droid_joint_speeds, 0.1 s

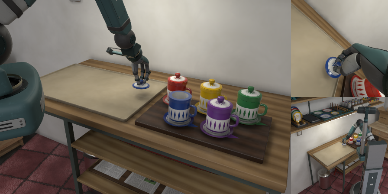R joints -31 45 107 -9 0, 548 316 79, 0 0 -100, 85 52 0, 12, tips 15 33 124, 22 61 125, 4 60 126. Torso joints 734. Base. Camera 162 -597 484, 37 82 -44, 91 -41 0

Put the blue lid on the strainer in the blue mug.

[0.28, -0.49, 0.33, 0.15, -0.02, 1.00, 0.000, 0.010, 0.000, 0.000, -0.010, 0.000, 0.000, 0.000, 0.000, 0.000, 0.000, 0.000, 0.00]
